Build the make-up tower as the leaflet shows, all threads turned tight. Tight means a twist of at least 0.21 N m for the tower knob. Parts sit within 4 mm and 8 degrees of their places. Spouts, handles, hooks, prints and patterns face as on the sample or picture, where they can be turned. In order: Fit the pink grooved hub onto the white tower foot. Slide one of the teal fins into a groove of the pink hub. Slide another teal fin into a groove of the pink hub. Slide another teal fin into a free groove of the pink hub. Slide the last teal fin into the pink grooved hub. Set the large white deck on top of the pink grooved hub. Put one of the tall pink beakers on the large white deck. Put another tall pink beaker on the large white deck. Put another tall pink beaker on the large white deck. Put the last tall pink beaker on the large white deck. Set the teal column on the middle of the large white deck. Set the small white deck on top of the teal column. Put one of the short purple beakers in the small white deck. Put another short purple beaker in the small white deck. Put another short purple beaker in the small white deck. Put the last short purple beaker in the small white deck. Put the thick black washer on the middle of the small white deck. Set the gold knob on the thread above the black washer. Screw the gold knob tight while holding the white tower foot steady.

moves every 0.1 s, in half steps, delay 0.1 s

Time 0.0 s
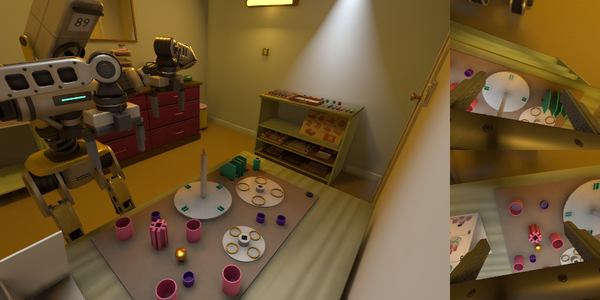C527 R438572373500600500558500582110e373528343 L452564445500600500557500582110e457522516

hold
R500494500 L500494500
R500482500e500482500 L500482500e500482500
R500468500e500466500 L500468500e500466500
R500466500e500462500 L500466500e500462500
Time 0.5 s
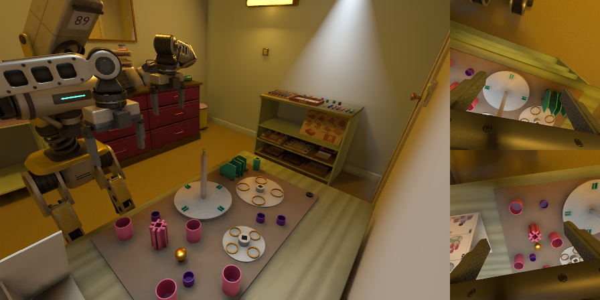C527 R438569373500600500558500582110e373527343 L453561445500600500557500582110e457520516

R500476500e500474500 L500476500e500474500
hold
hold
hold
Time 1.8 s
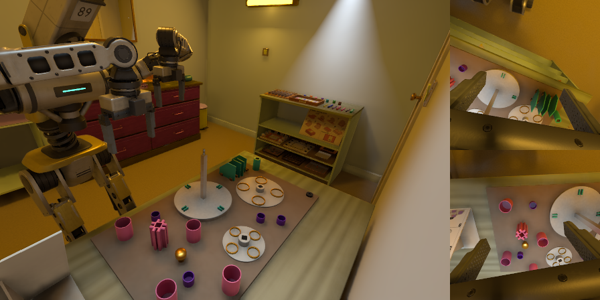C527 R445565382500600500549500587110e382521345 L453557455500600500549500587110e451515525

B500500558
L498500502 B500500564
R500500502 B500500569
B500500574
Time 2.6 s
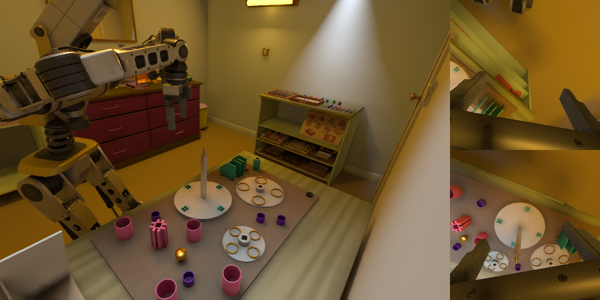C527 R465565426500600500509500600110e422521366 L442557496500600500509500600110e414515558

B500500581
B500500580
B500500577
B500500574
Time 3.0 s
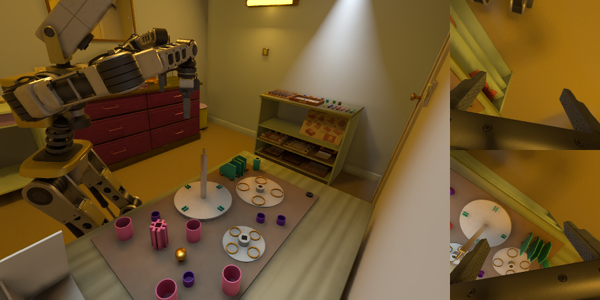C527 R468565455500600500485500599110e441521386 L429557517500600500485500599110e386515570

B500500569
B500500564
B500500558
B500500552
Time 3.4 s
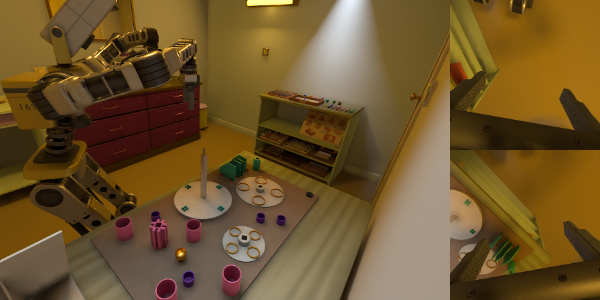C527 R466565476500600500467500594110e452521406 L415557530500600500467500594110e360515575

B500500544
R501500498 B500500536
L501500499 B500500527
B500500519
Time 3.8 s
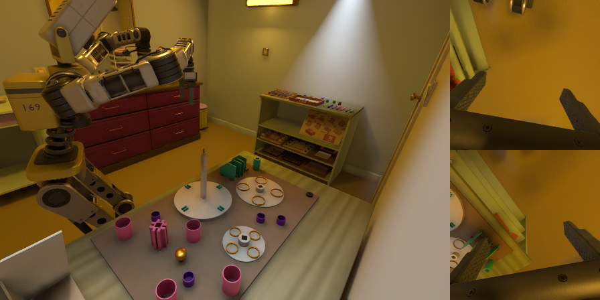C527 R461565492500600500453500589110e458521420 L403557539500600500453500588110e343515575

R501500499 L503500500 B500500510
B503500503
B514500500
B528500499
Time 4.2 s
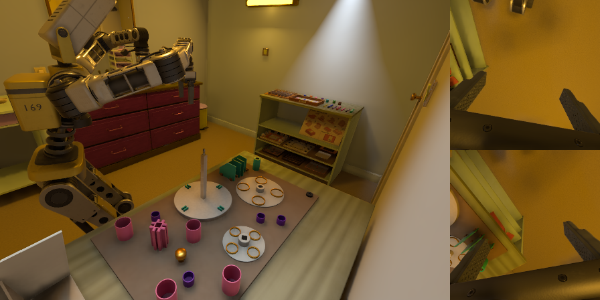C527 R460564495500600500451500587110e459521424 L402557540500600500451500587110e339515575

B542500500
R504502501 L504502501 B552500500
B558500500
B559500500
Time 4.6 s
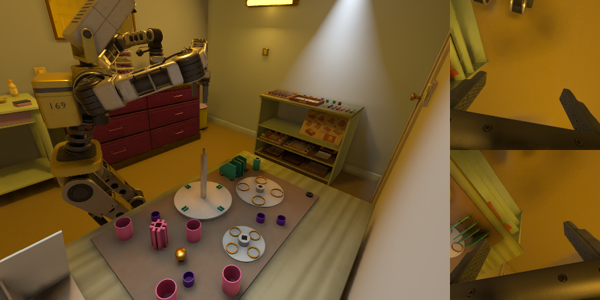C527 R477564505500600500451500587110e474521432 L418557549500600500451500587110e354515583

B556500501
B549500500
B539500500
B526500500
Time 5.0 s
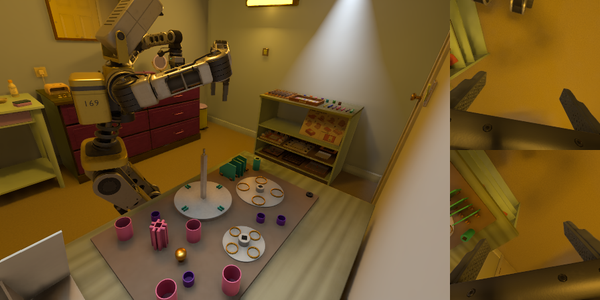C527 R498565516500600500451500587110e495521444 L439557561500600500451500587110e375515594

B511500500
B501500496
B498500489
B499500480
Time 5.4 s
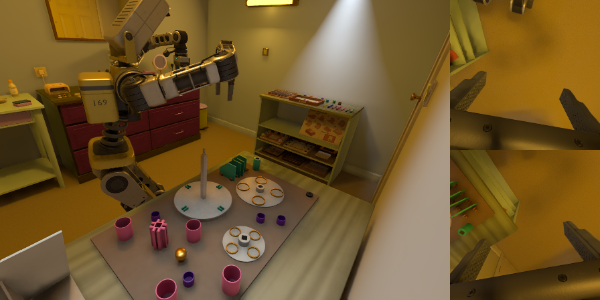C527 R502564518500600500452500588110e501521447 L443557563500600500452500587110e382515598

R503502500 B500500471
B501500463
R500500497 L501498499 B501500455
B500500448
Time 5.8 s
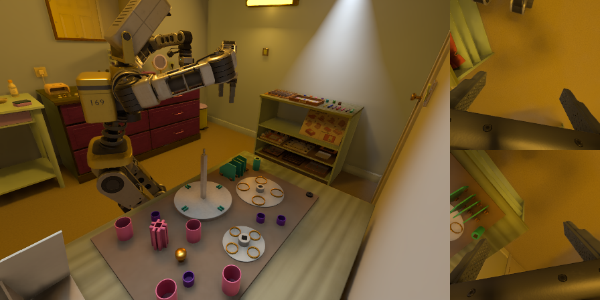C527 R505564507500600500460500592110e498521438 L452557558500600500460500592110e391515598

L501500498 B500500442
B500500436
B500500431
R501500498 B500500426
